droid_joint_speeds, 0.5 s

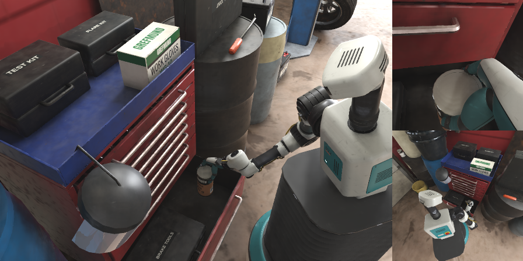R joints -10 23 85 -35 -32 127, 379 -437 401, 49 13 -86, 26 -97 0, 76, tips 15 6 124, 20 102 125, 3 92 126, -12 92 122, -28 93 108. Torso joints 119. Camera 673 418 1610, -20 -68 -70, -96 29 -1

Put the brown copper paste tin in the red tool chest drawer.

[0.02, 0.02, 0.04, -0.04, 0.01, 0.10, 0.36, 0.000, 0.000, 0.000, 0.000, 0.000, 0.000, 0.000, 0.000, 0.000, 0.000, 0.000, 0.000, 0.000, 0.000, 0.000, -0.063]
